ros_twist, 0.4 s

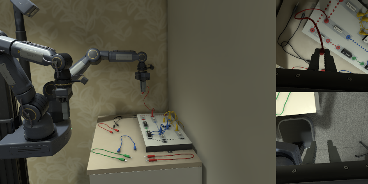R 248 -391 1066, 0 0 -100, 0 -100 0, 25. L 636 262 1028, 1 1 -100, 49 -87 -1, 11. Base. Camera 463 -1474 1371, 8 98 -20, 100 -9 -3

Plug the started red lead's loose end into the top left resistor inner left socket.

right_twist: {linear: {x: 0.001, y: -0.001, z: -0.001}, angular: {x: 0.00, y: 0.00, z: 0.00}}
right_gripper: {position: 0.025}
left_twist: {linear: {x: 0.228, y: -0.001, z: -0.067}, angular: {x: 0.38, y: -0.59, z: 0.19}}
left_gripper: {position: 0.000}
cmd_vel: {linear: {x: 0.000, y: 0.000}, angular: {z: 0.000}}
